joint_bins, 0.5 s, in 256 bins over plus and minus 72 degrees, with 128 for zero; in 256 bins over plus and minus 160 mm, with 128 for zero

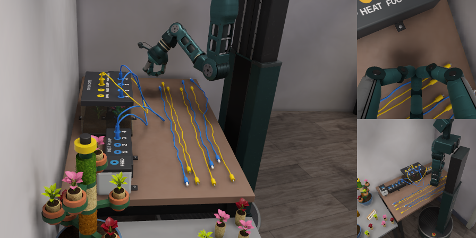R joints 78 -8 125 37 -94 86, 205 -317 888, 4 -44 -90, -96 -26 9, 1, tips 0 -10 147, 7 4 146, -6 4 146. Torso joints 722. Base. Camera 954 1228 1529, -46 -77 -45, -88 47 8

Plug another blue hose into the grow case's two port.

114 105 120 101 182 117 49 128 124 129 132 130 129 123 131 129 128 128 128 128
